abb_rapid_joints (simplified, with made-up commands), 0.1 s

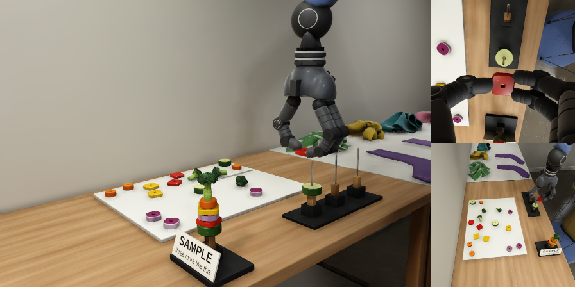R joints 126 33 -115 134 -67 17 27, 551 -113 151, 3 -1 -100, -95 32 -3, 26, tips 0 -25 158, 15 23 159, -15 23 160. Torso joints 627. Camera 291 642 349, 52 -82 -21, -85 -53 -4
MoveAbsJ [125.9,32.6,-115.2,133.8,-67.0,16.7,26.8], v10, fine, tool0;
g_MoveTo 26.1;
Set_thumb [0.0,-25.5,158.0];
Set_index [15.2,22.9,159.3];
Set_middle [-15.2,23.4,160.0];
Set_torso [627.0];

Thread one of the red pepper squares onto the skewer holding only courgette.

MoveAbsJ [125.7,33.0,-115.3,133.8,-66.9,17.0,26.4], v40, fine, tool0;
g_MoveTo 11.5;
Set_thumb [0.0,-12.6,151.5];
Set_index [15.2,12.6,154.7];
Set_middle [-15.2,10.4,154.0];
